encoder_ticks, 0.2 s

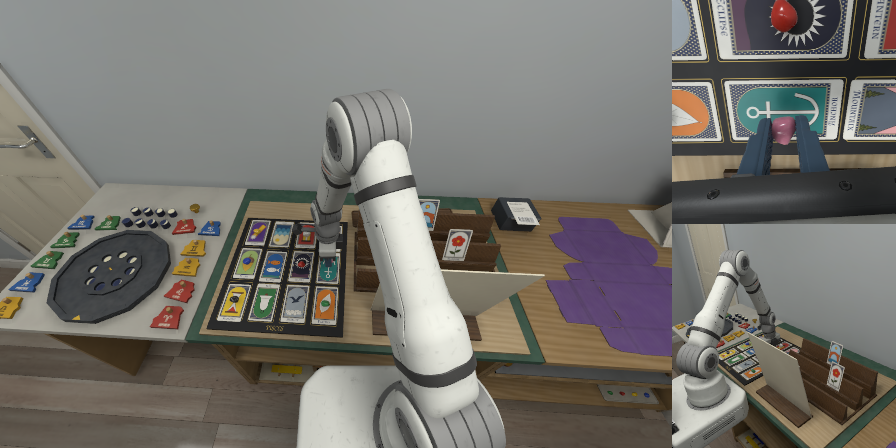R joints -21 43 113 0 25 111, 513 173 64, -1 -1 -100, 100 1 -1, 20. Torso joints 594. Base. Head 0 48. Camera 3 150 803, 67 0 -74, 0 -100 0
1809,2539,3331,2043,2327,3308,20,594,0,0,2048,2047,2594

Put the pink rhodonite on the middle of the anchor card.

1810,2555,3325,2043,2317,3308,11,594,0,0,2048,2049,2593
